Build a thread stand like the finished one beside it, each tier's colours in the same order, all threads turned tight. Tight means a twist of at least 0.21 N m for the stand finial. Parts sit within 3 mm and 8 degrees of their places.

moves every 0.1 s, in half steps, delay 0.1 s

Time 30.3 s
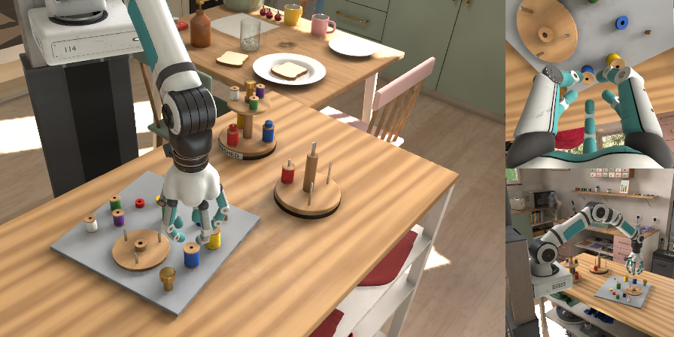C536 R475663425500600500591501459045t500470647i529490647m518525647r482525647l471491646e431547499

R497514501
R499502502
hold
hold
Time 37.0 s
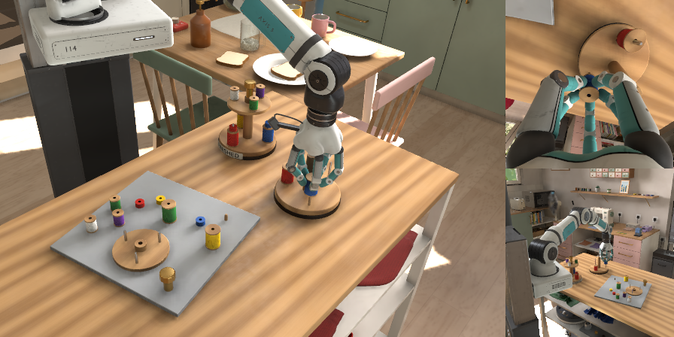C536 R537666469500600500596500528026t500479646i519493646m512516646r488518646l479493646e460559520

R496526502i487506493r507487493l514504493
R497512501
hold
hold
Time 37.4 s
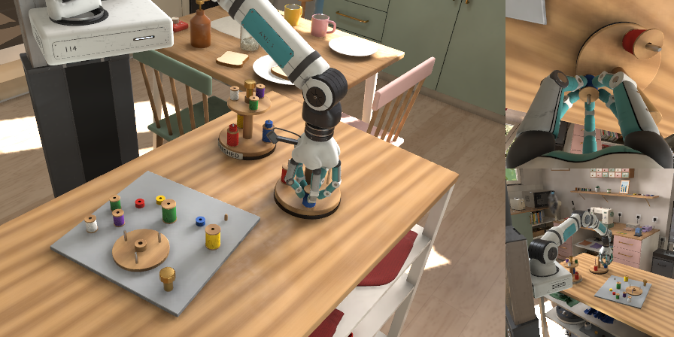C536 R537673469500600500596500528026t500479646i519494646m512516646r487517646l479493646e461563520

hold
Rt500508497i490503495m494490495r506491495l510504495
R497498501500502500500t500503499i496501498m498497498r502497498l504501498
Rt500499500i501500500m500501500r499500500l499500500
Rr499500500
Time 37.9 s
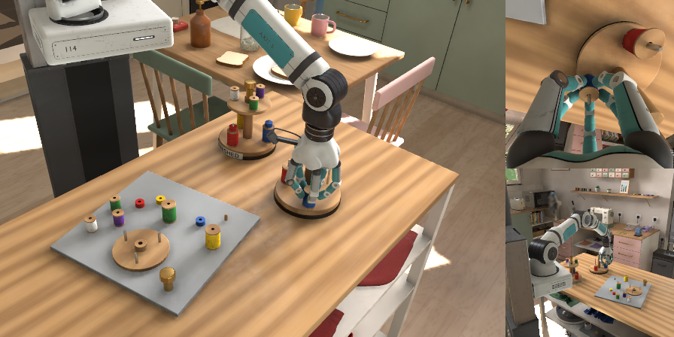C536 R537673469500600500596500527027t500478647i520493646m512517646r487518646l478492646e461563520

Ri501500500m500500499r499500500l499500500
Rt500499500m501500500r500501500l499500500
R496496502500498500500t500497500i503499500m502502500r498502500l497499500
R496492502t500492500i507498500m505506500r496506500l494498500
R497478501t500493500m505506500
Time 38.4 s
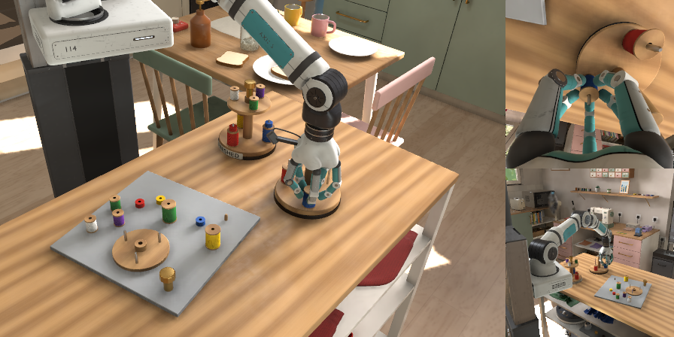C536 R537673469500600500596500528032t500475646i522493646m514519646r485520647l476492646e461563520

R497462501t500496500i505498500
R497442501t500499500
R496428500
R485430493
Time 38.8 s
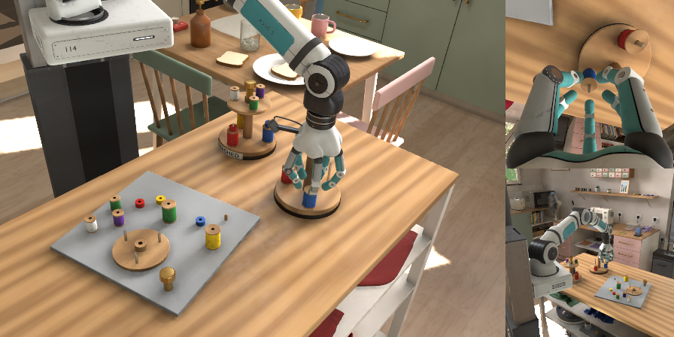C536 R537664469500600500596500528045t500470647i528491646m518524646r482525647l471490646e460558520

R472442485
R450462474
R432478462
R416494453
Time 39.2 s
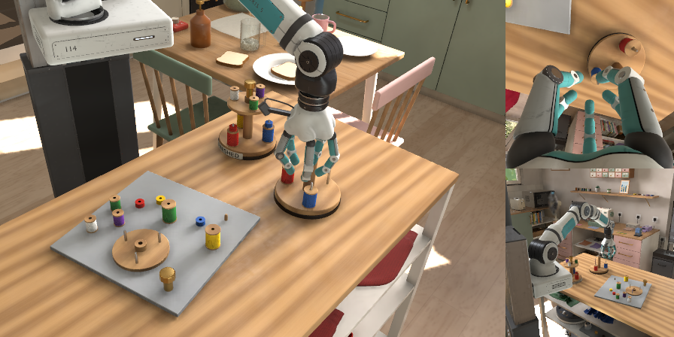C536 R529653465500600500596500528045t500470646i528491646m518524646r482525647l471490646e455549520

R410506449
R408512447
R410512449
R410512449
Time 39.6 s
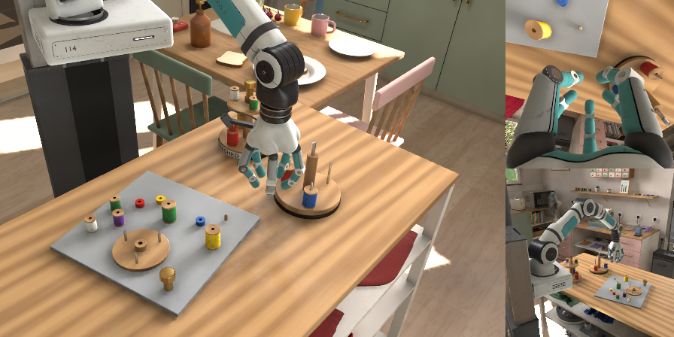C536 R510655453500600501596499528045t500470646i528491646m518524646r482525647l471490646e446542515

R410514449
R413516451
R422520454
R439528465
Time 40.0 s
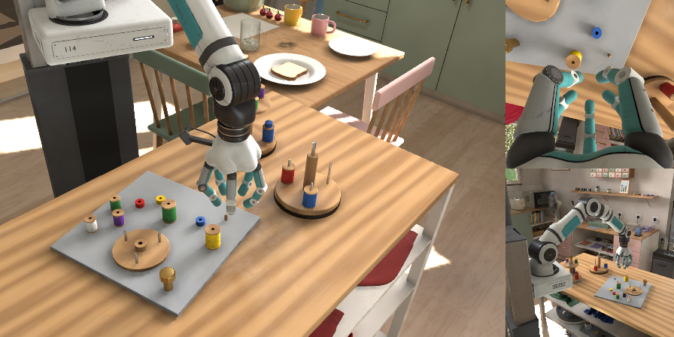C536 R491659442500600501596499528045t500470646i528491646m518524646r482525647l471490646e438540509

R458534476
R478532491
R489526498
R497514501
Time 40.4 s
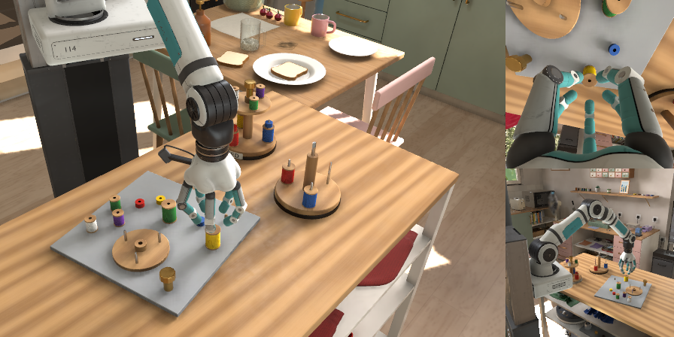C536 R484666438500600501596500528045t500470646i528491646m518524646r482525647l471490646e435543505

hold
hold
hold
R497510501
R497522501
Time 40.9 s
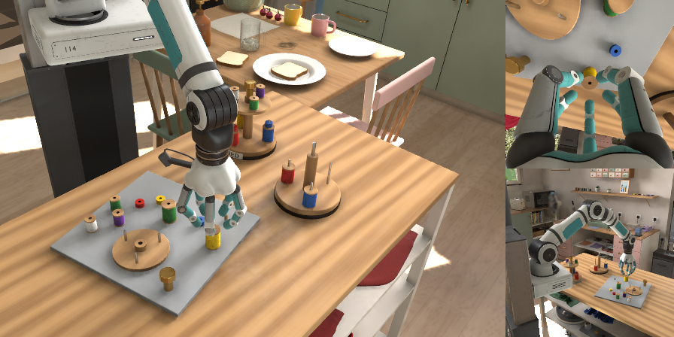C536 R484667437500600500596500528045t500470646i528491646m518524646r482525647l471490646e435544504

R497528501
R499528502
R499524502
R497518501
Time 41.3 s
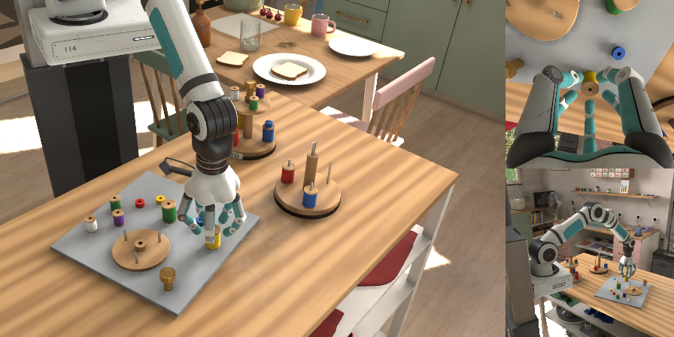C536 R484673437500600500596500528045t500470646i528491646m518524646r482525647l471490646e437548503

R497508501
hold
hold
Rt500502500i499500500m499499500r501499500l501501500
Rt500505500i496501500m497497500r503496500l504502500
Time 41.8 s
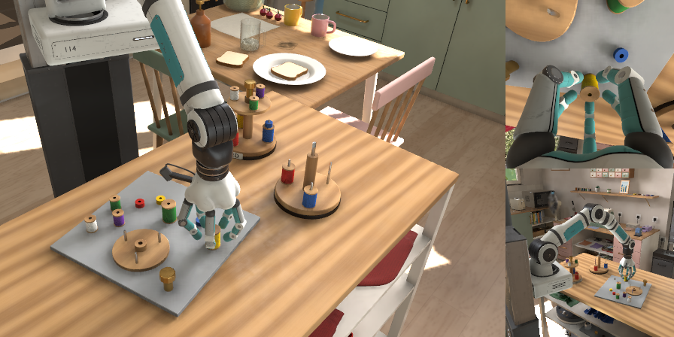C536 R484676438500600500596500528045t500470646i528491646m518524646r482525647l471490646e437549502

hold
Rt500505500i496502500m497497500r503496500l505501500
Rt500505500i496502500m497496500r503496500l505501500
Rt500505500i496502500r503496500l505501500
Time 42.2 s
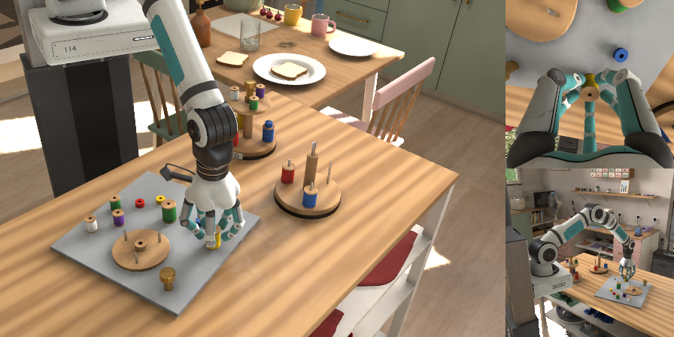C536 R484676438500600500596500528035t500476647i525492646m515521646r485521647l475492647e437549502

Rt500505500i495501500m497496500r503496500l505502500
Rt500501500i495501500m497496500r503495500l505502500
Ri495501500m500500499r500500499l500501500
Rt500504498i496501498m497496498r504495497l505502498
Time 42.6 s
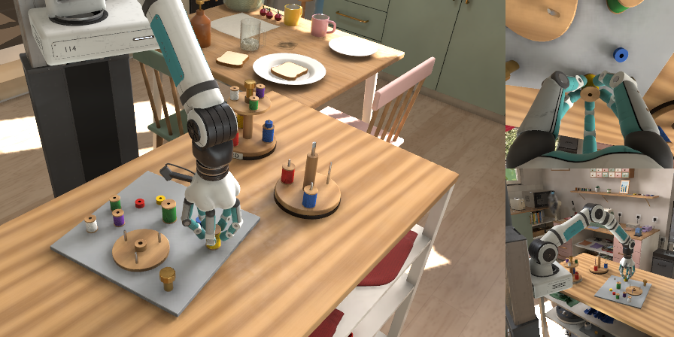C536 R484675438500600500596500528029t500478647i521493647m514519647r487518648l479493647e437549502

Rt500509496i491503494m494492495r507491494l510503494
Rt500512494i486505491m491487492r511486491l516505491
R497494501t500512494m491487492
R499478502l515504492
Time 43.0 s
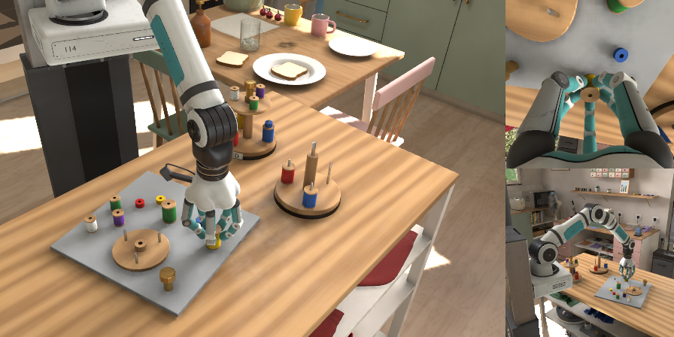C536 R484676438500600500596500528027t500480646i519494646m513518646r487518647l480494646e437549502

R501458503t500511495m490488493
R511434512500502500500
R524420522500506500500
R542418535500510500500
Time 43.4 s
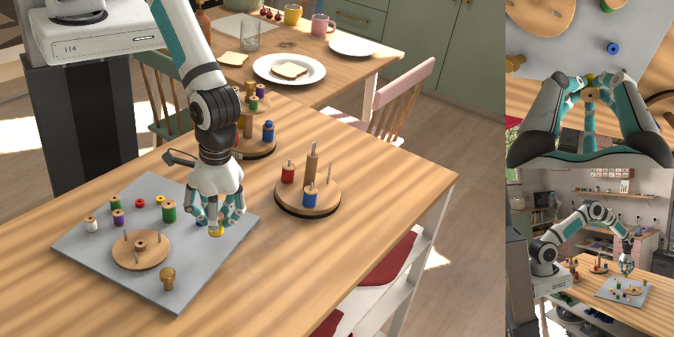C536 R486665439500600500596500527027t500480646i519494646m513518646r487518647l480494646e436544505

R556424546500512500500
R565434555500514500500
R572442559500514500500
R575450561500514500500
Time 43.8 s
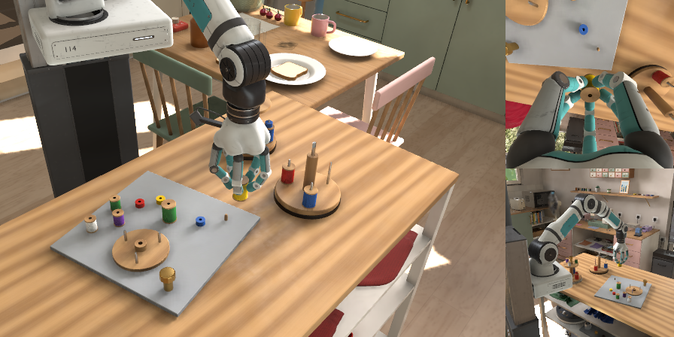C536 R499650449500600500599500517027t500480646i519494646m513518646r487518647l480494646e438536513

R577458562500514500500
R579460563501514498500
R578460565501514498500i487505493m490489492l515503492
R578462565501514498500
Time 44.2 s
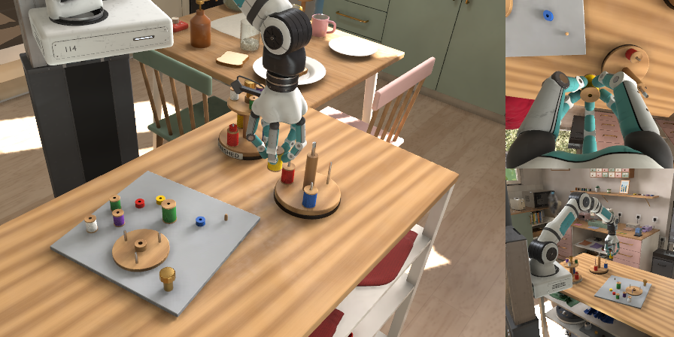C536 R517641463500600500600500506027t500480646i519494646m513518646r487518647l480494646e444534521

R579466566500514500500
R581474567500514500500
R581482567501514498500
R575498561501514498500
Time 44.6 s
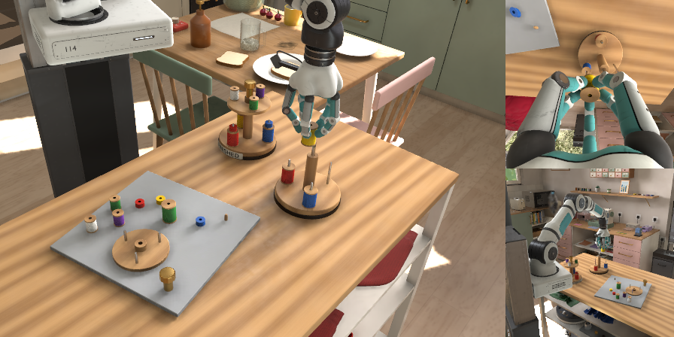C536 R535635477500600499600500496027t500480646i519494646m513518646r487517647l480493646e452537528

R566518553501512498500
R549542542500508500500
R533556530500506500500
R516564517501504498500
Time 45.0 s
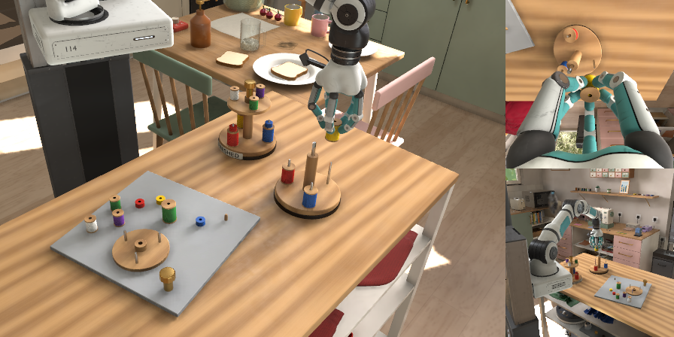C536 R548641488499600500599501488027t500480646i519494646m513518646r487517647l480493646e460546532

R504562505
R497548501
R497530501
R497512501
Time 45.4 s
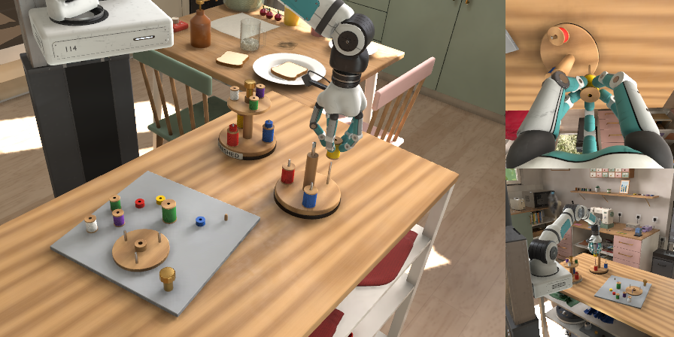C536 R550653489500600500599500486026t500480646i519494646m513518646r487517647l480493646e464554531

R497502501
hold
hold
R494500501
R494506501
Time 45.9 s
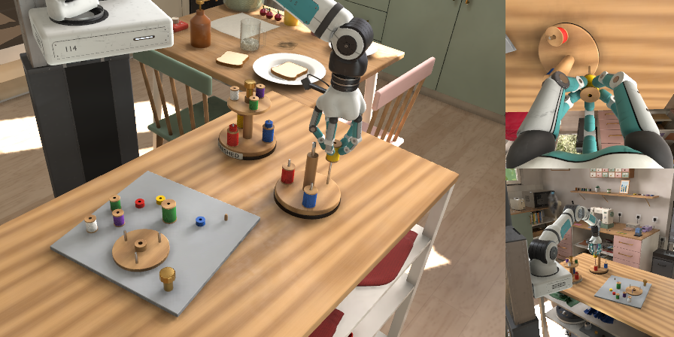C536 R550654489500600500599500487026t500480646i519494646m513518646r487517647l480493646e464554531

R494510501
R496512502
R497512501
R497510501
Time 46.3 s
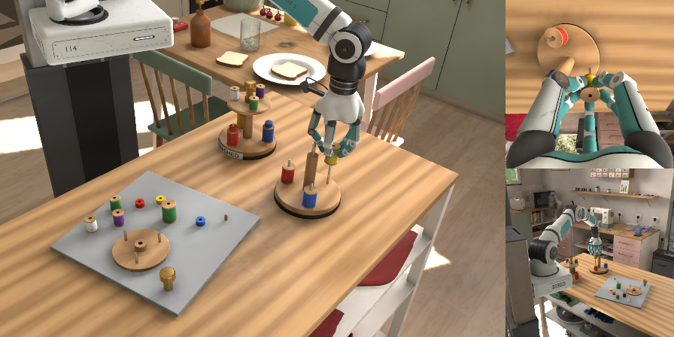C536 R550657489500600500599500487026t500480646i519494646m513518646r487517647l480493646e464555531

hold
hold
hold
hold
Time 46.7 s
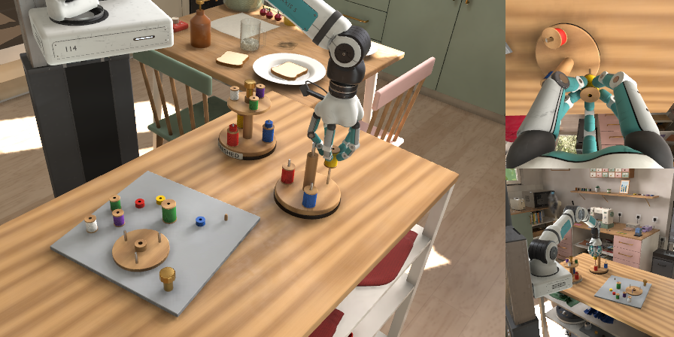C536 R550659489500600500599500487026t500480646i519494646m513518646r487517647l480493646e465556531

R497516501
R497534501
R496548502
R496552502
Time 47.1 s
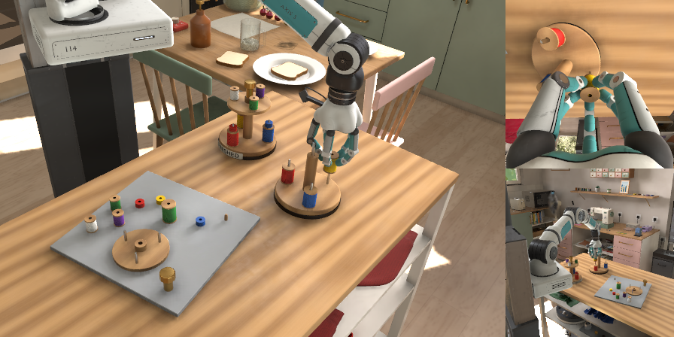C536 R550664489500600500599500487026t500480646i519494646m513518646r487517647l480493646e465558530

R497544501
R496530502
R496512502i488504494m490489494l516503492
hold
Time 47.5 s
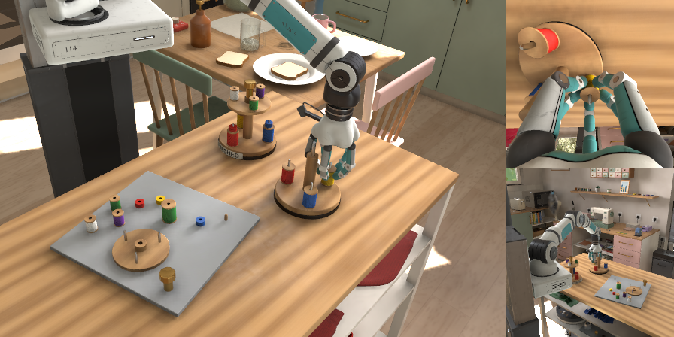C536 R550673489500600500599500487026t500480646i519494646m513518646r487517647l480493646e467564530

hold
Rt500506497i494502497m495494496r506493496l508502496
R497498501500502500500t500499500i499500500m500500499r500499500l500501500
Ri501500500r500501500l499500500
Rm500501500r500501500
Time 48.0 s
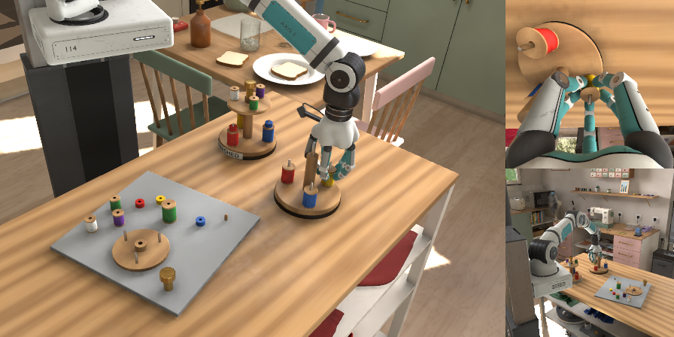C536 R550673489500600500599500486028t500479647i520494646m513519646r486518647l479493647e467564530

Rt500499500m500501500r500501500l500499500
Ri501500500m501501500l499499500
R497496501t500495499i505498499m503504499r497503499l496498499
R497490501500498500500t500493500i509497500m505505500r496506499l493497500
R497476501i506497500m504504500r497505499l495498500
R497460501i503499501m502502501r499503500
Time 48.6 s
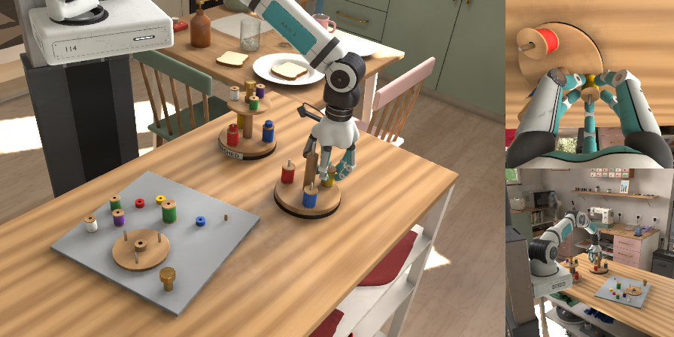C536 R549672489500600500599500486037t500474646i525492646m516523646r484521646l475492646e467564530

R497438501l499500500
R494418501m499499500
R488406497500504500500
R479404492500508500500r500499500
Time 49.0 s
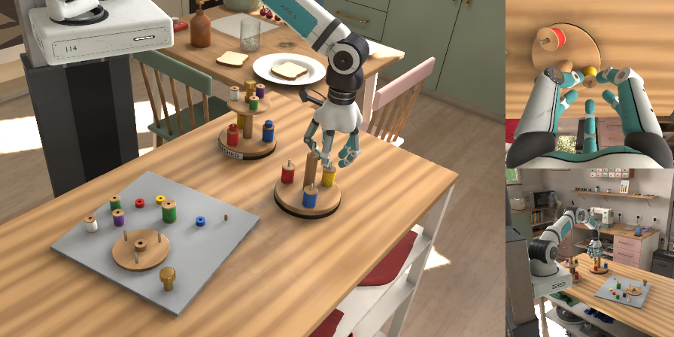C536 R549660489500600500599500487044t500471647i528491647m518524647r483524646l472491647e465556531

R465414485500510500500
R448428477500514500500
R433448468500516500500
R420468462500516500500
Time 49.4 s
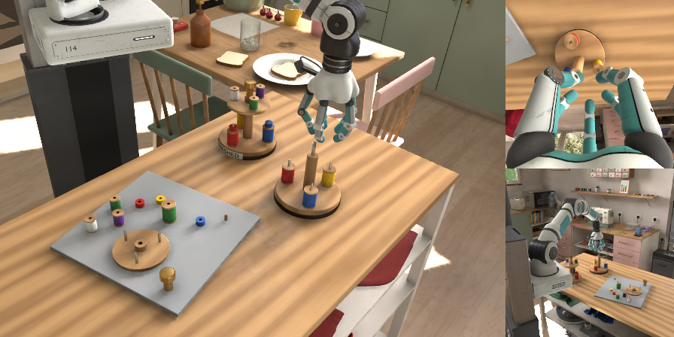C536 R542642486500600500598500479043t500471647i528491647m517524646r483524646l472491647e458542531

R410490459502516501500
R407504456502518501500
R407516456499518502500
R406524458499518502500
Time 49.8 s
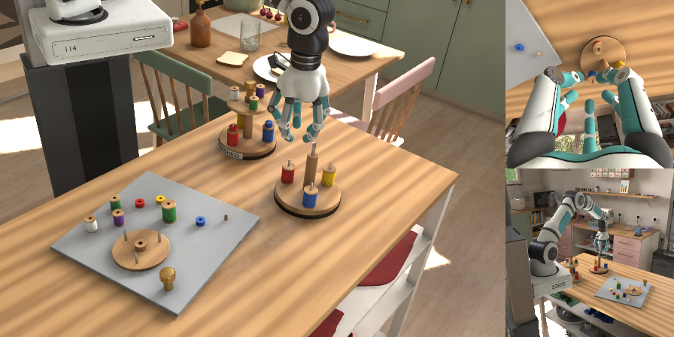C536 R524639477500600501594500466042t500471647i528491647m517524646r483524646l472491647e447532528

R406532458500518500500
R409536457500518500500
R409540457500518500500
R410544458499518502500
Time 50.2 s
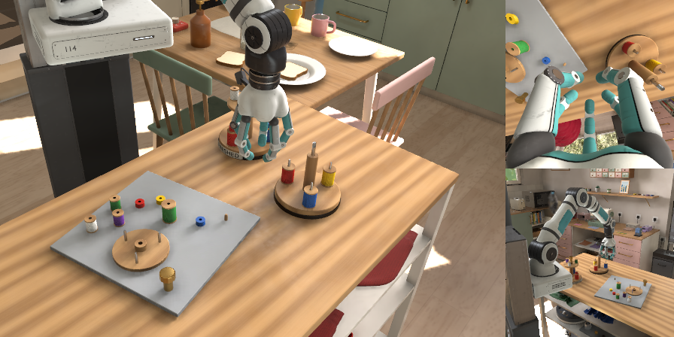C536 R505646467500600500589500454042t500471647i528491647m517524646r483524646l472491647e440528524

R414548461499518502500
R418554461500518500500
R427560466500516500500
R439566474500514500500
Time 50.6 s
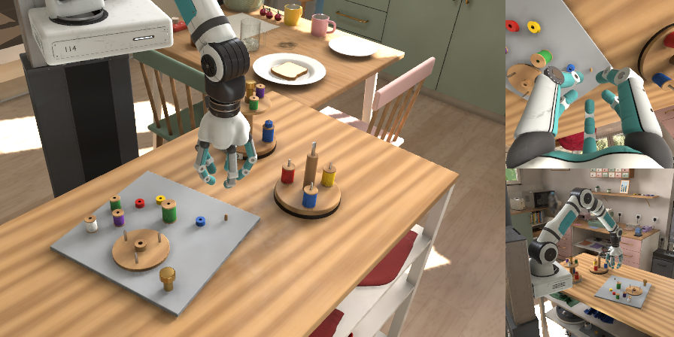C536 R486657458500600500582500442042t500471647i528491647m517524646r483524646l472491647e434529517

R458564481499510502500
R474556489
R489542495498502499500
R494530501
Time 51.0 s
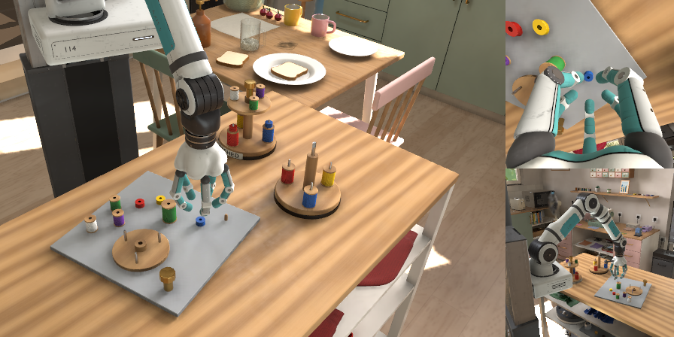C536 R477671454499600500577501436042t500471647i528491647m517524646r483524646l472491647e434535510

R496514502
R497502501
hold
hold
R499514502t500504500i497501500m498497500r502498500l503501500
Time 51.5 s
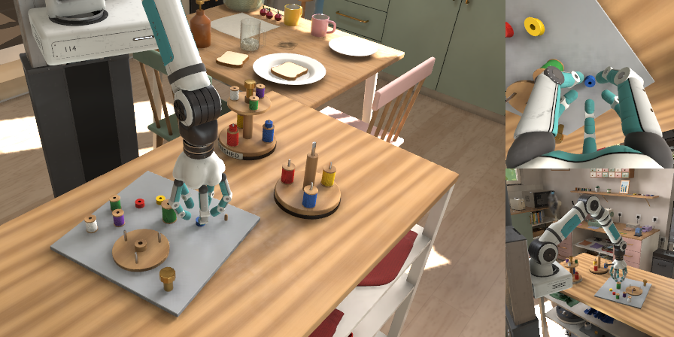C536 R476675454500600500577500436042t500471647i528491647m517524646r483524646l472491647e434537509

R499528502t500502499i498500499m499498499r501499499l502501499
R497530501t500506497i492502497m496494497r504494497l507503497
R498520499t500502500i498501500m499499500r501499500l502501500
R497510501t500501500i499501500m499499500r501499500l501501500
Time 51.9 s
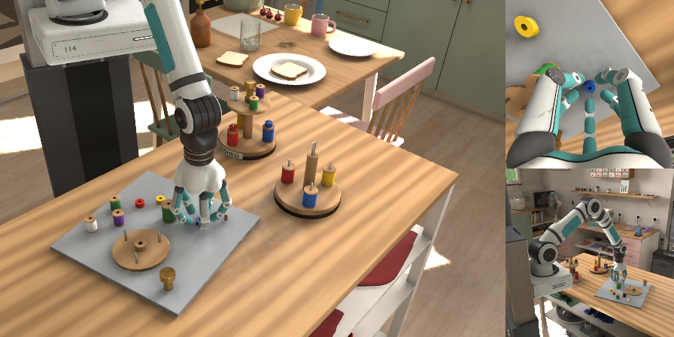C536 R476680454500600500577500436036t500474646i525492646m515521645r484522645l475492646e436540507

Rt500503499i495502498m497496498r503496498l505502498
R497498501t500500501i500500501m500500501r500500501l500500501
Rt500501500i498500500m499499500r501499500l502500500
Rt500498501i503499502m502503502r498503502l497499502
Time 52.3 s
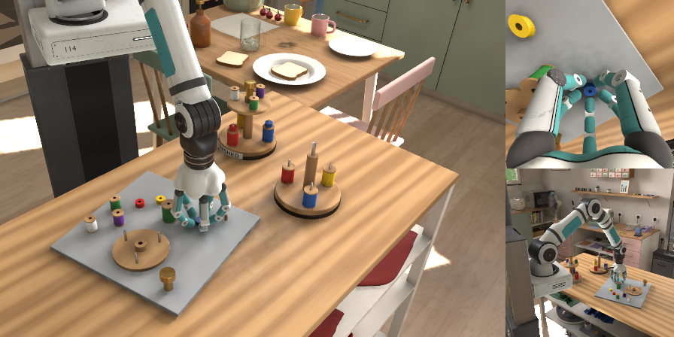C536 R476682454500600500577500436031t500477646i522493645m514519645r486519645l478493645e436541507

Rt500502500i498500501m499499501r501499501l502500501
Rt500504501i497501501m498498501r501498501l503501501
Ri496501500l504501500
Rt500504500i495502500m497496500r503496500l505502500
Rt500505500i495502500m497496500r503496500l505502500
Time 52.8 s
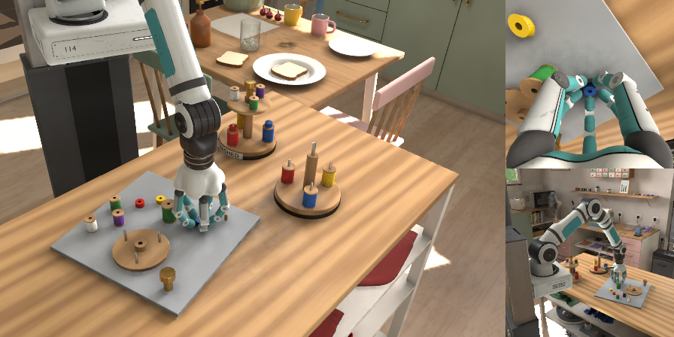C536 R476682454500600500577500436027t500480647i519494647m512518647r487518647l480493647e436541507

Rt500505500i495502500m497496500r503496500l505502500
Rt500505500i495502500m497496500r503496500l505502500
Rt500502500i499500500m498497500r503496500l501500500
Rt500504498i494502497m497495497r503495497l506502497
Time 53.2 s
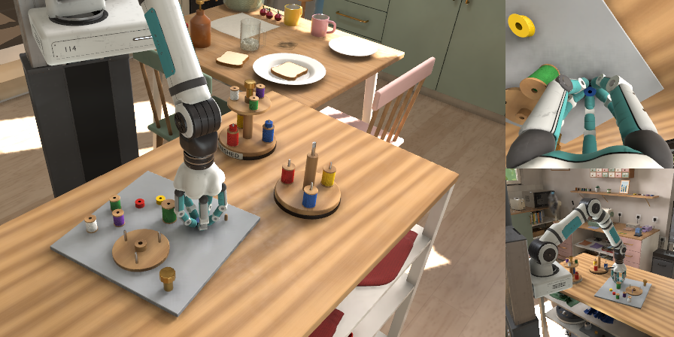C536 R476682454500600500577500436019t500484647i516495648m510514648r489515647l484495648e436541507

Rt500508495i488503493m493490493r507491493l512503493
Rt500511493i483505490m490487490r509487490l516505490
R499496502i484505490r509488491
R499480502r509489492
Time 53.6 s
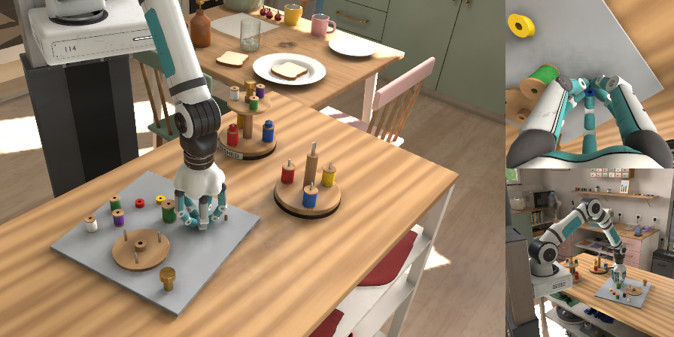C536 R476682454500600500577500436016t500485646i514495647m510513646r490513646l485495646e436541507

R502462501500498500500
R512444503500490500500
R525434509500484500500
R544432513500476500500
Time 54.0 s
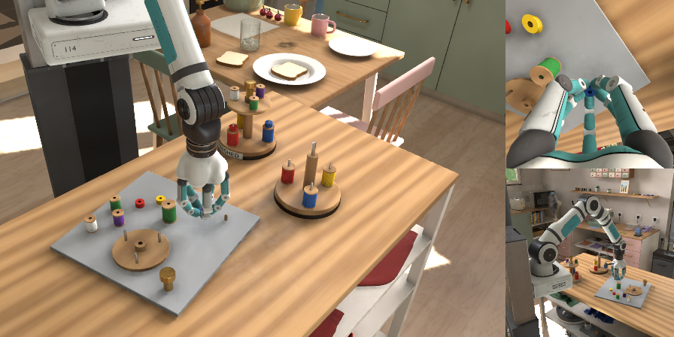C536 R479673454500600500580500440016t500485646i514496647m510513646r490513646l485495646e435537509

R560440516500468500500
R573452519500464500500
R577464520500464500500
R581472522500464500500
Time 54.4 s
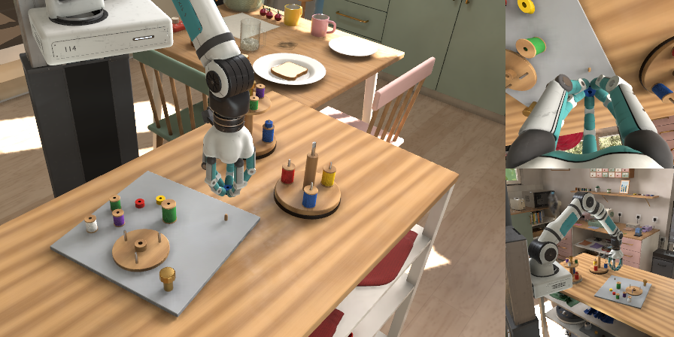C536 R493661458500600500592500460016t500485646i514496647m510513646r490513646l485495646e438533515

R583476521500466500500
R585480522501466498500
R584484524501464498500
R585484522500464500500
